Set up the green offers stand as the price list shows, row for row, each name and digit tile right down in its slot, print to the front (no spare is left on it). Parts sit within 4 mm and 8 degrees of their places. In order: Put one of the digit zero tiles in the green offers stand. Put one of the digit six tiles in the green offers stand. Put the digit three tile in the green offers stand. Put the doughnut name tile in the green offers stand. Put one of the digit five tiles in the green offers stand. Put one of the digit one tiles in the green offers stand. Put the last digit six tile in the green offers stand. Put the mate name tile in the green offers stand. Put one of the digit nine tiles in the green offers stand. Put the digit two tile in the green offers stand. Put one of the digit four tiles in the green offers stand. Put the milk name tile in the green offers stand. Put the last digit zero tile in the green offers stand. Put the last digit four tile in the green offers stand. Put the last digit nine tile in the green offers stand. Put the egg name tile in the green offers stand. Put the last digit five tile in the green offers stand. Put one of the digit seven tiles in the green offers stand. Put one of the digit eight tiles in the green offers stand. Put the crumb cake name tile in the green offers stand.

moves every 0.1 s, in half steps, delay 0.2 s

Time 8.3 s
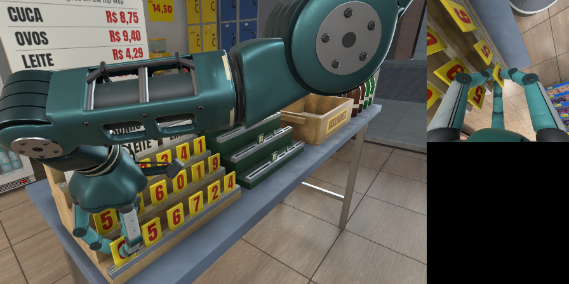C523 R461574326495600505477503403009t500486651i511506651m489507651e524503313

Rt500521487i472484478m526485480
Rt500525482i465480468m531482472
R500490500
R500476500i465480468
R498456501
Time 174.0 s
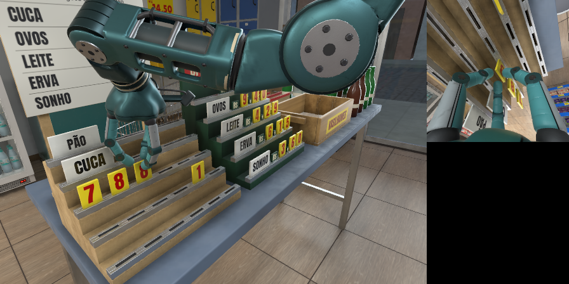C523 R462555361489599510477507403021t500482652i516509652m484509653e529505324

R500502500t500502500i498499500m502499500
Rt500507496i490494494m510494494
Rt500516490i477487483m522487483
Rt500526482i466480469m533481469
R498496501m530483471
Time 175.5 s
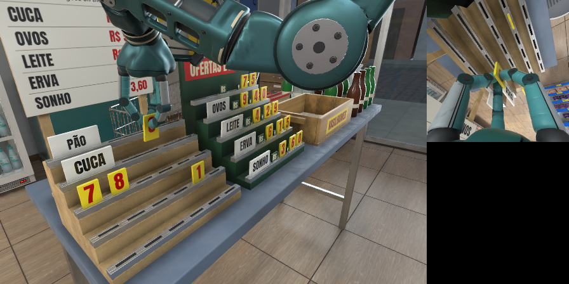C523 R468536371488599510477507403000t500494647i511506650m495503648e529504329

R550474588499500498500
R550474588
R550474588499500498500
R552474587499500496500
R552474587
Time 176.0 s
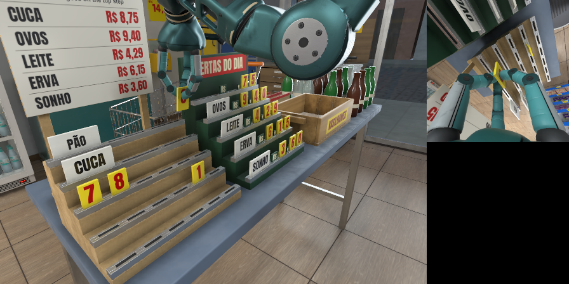C523 R482528395489599509477506403000t500494647i511506650m495503648e532503340

R552474587
R552474587499500498500
R549474586
R550474588
R551476584
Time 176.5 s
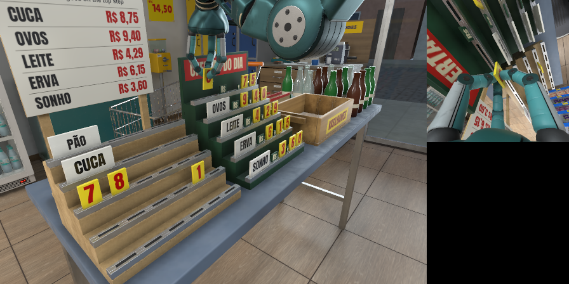C523 R496521420491599507477505403000t500494647i511506650m495503648e534498354

R549478580
R541484570
R534492558
R524500540501500497500
R512506521
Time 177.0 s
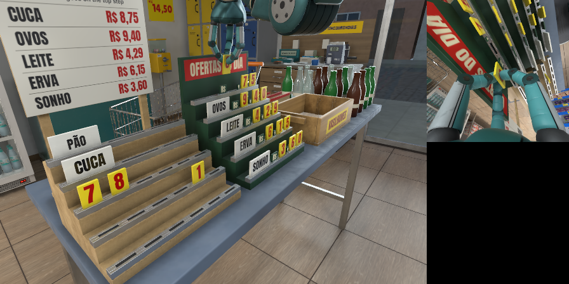C523 R509515442492599507477505403000t500494647i511506650m495503648e537489369

R505508509
hold
hold
hold
R499514498499502498500
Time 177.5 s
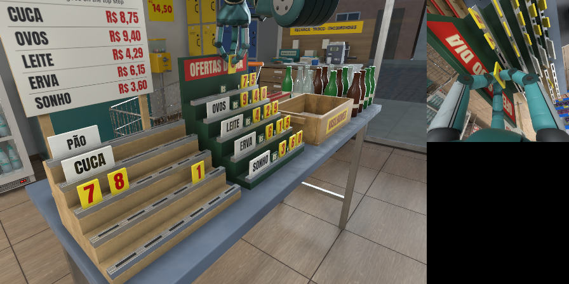C523 R513516448493599507477505403000t500494647i511506650m495503648e539487373

R499528498499502496500
R499538498499502496500
R501544497499502496500
R501538497
R499528498
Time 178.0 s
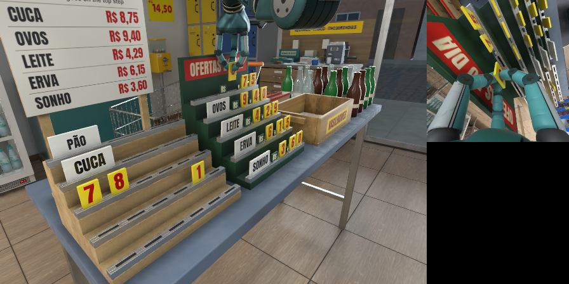C523 R513523448495600506476505403000t500494647i511506650m495503648e538488371

R500520500502500499500
R500514500
R500512500
R500512500
hold
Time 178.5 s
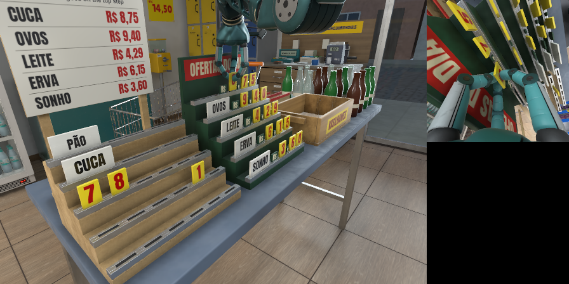C523 R513529448496600507476505403000t500494647i511506650m495503648e539490370

hold
hold
R500506500
R500510500i467481471m528484473
R500508500t500513492i474485481m521488483
R499504498t500499500i490494495m504498497
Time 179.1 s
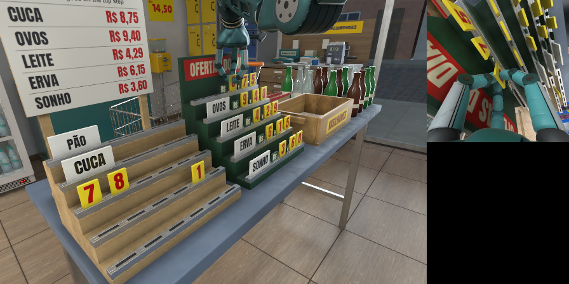C523 R513531448496600507476505403000t500494647i511506650m495503648e539490369

R499502498t500489505i503502502m491505504
Rt500489505i505503502m489506504
Rt500489504i506503502m489507504
Rt500495502
Rt500499501i502501501m498501501
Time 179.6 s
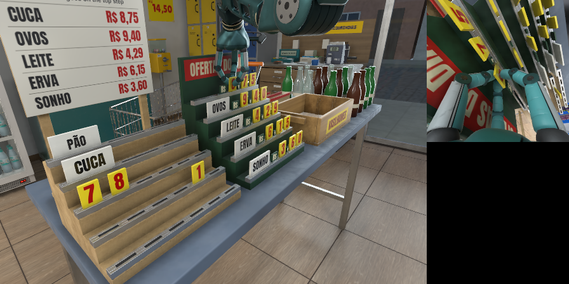C523 R513532448496600507476506403012t500485651i513507651m489506651e539490369

R500496500t500501500
R500488500i499500500
R500478500
R500458500
R499438498
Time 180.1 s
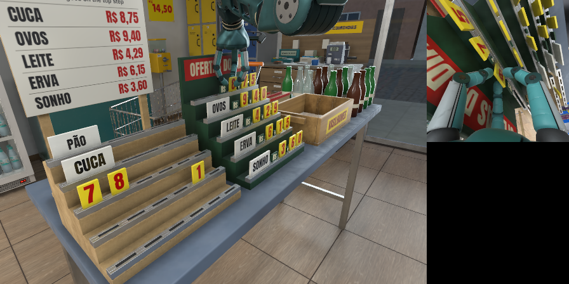C523 R513532448496600507476505403022t500481653i517510653m483510653e539490369

R493424492
R484418480
R468436461
R452464441
R443496427498500501500
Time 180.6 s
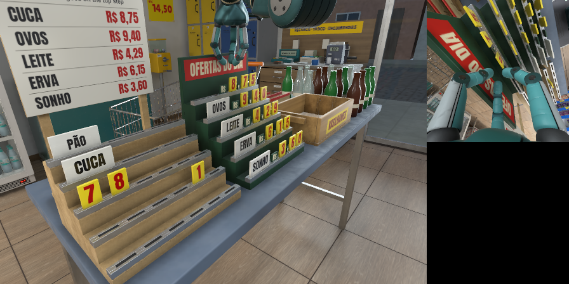C523 R511514446496600507476506403021t500482653i516509653m484510653e536487372

R436516421
R436526419501500502500
R438528421
R438530421501500502500
R438530421501498504500
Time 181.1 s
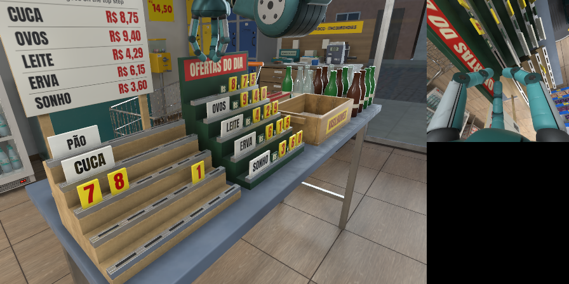C523 R496513426495600507476506403021t500482653i516509653m484509653e529492361

R438528421
R438528419501500502500
R438530421501500504500
R438530421
R436528421500498504500
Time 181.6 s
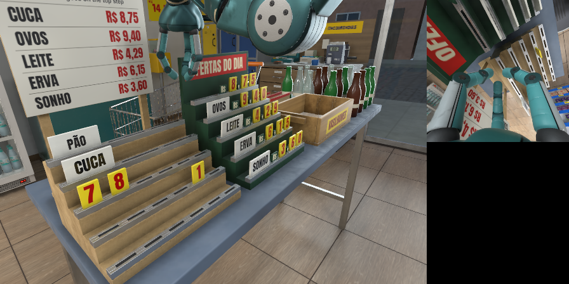C523 R479521404493599509476507403021t500482653i516509653m484509653e525497347

R438528421
R438530421501500502500
R438528421501500502500
R438528421501500502500
R436528421501500502500
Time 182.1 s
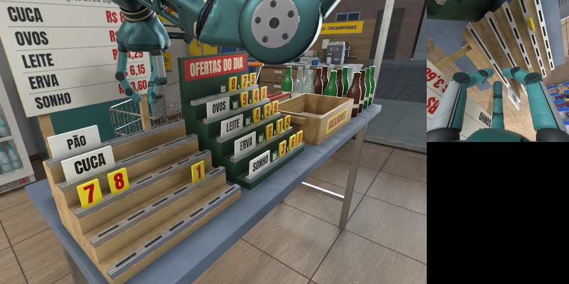C523 R461529382490599510477508403021t500482653i516509653m484509653e520498335

R440528426
R447528432
R456528444
R467526459
R483522477
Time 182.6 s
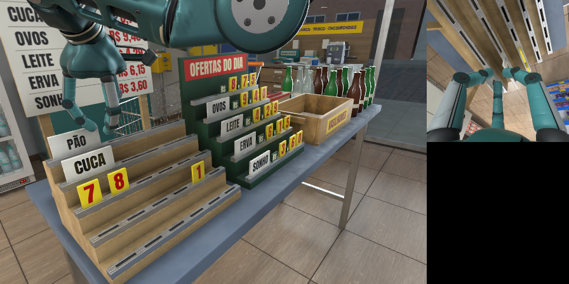C523 R447536362489599511477508403021t500482653i516509653m484509653e511494326

R491516488
hold
hold
hold
hold
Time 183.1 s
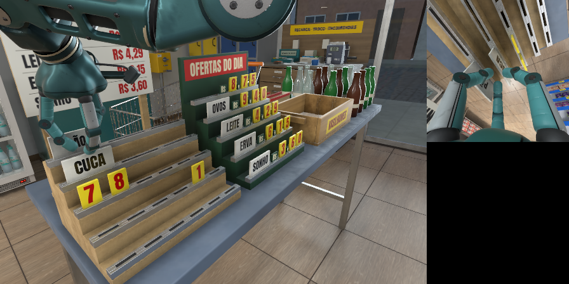C523 R440542354489599511477508403021t500482653i516509653m484509653e508491323

R500514500
R500526500
R500532500
R500530500t500503500i497498500m503498500
R500522500t500504498i495497497m505497497
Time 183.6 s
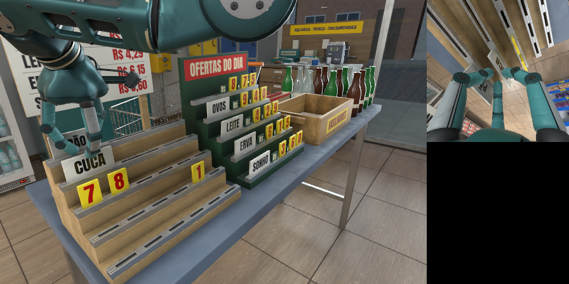C523 R440544354489599511477508403021t500482653i516509653m484509653e508491323

R500512500t500514493i483490490m517490490
Rt500502499i497499499m503498499
Rt500508496i488493494m511494494
Rt500515492i477487485m520488486
Rt500525483i466481470m531482472
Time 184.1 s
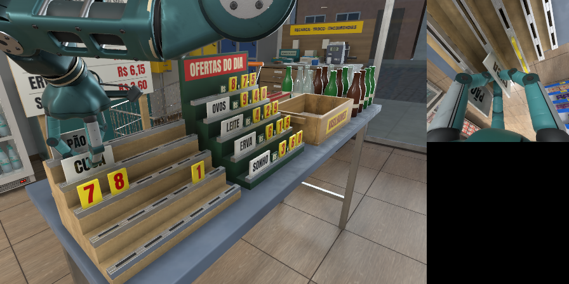C523 R440550354489599511477508403006t500489649i511506650m491505649e508491323

R500498500t500523483i466480469m530483472
R499490503t500522484i465480469
R499478503
R499458503501500502500
R502442506
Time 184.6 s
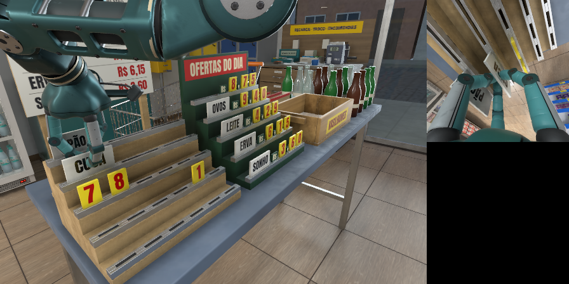C523 R440549354489599510477508403000t500493648i511506650m495503648e508491323

R517438522
R531438542
R547446562
R556460575499500498500
R558472581
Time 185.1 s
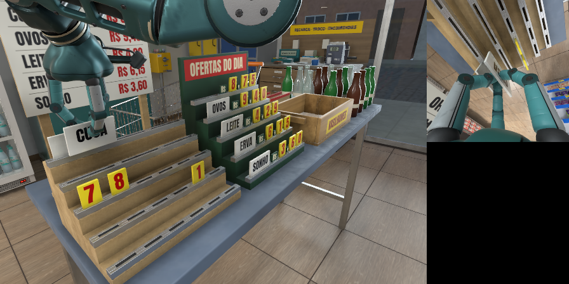C523 R443535359488599511477508403000t500494648i511506650m495503648e510493326

R558476581499500498500
R557478579499500496500
R557476579499500496500
R560476580
R561478582499500498500
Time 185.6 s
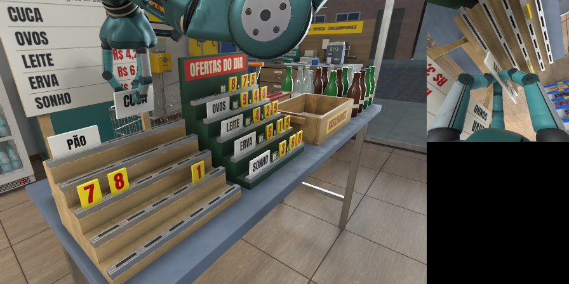C523 R459526381490599510477507403000t500494648i511506650m495503648e517496336

R558478581497500499500
R558476581497500499500
R558476581499500498500
R558476581501500497500
R556480575
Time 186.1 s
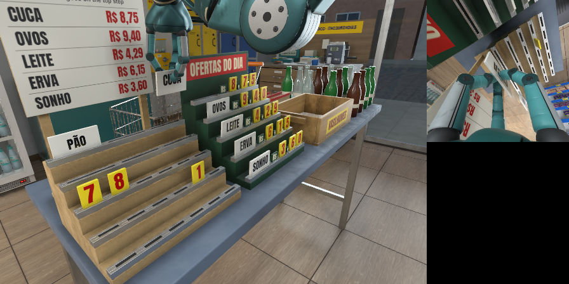C523 R475520403491599507477505403000t500494648i511506650m495503648e523496348

R551484568
R543490559
R534498545
R521504526
R509508512
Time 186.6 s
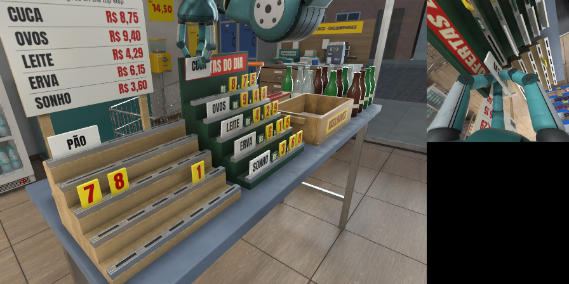C523 R490515423492599507477505403000t500494648i511506650m495503648e528492359

R501508504
hold
hold
hold
R502512499497502499500
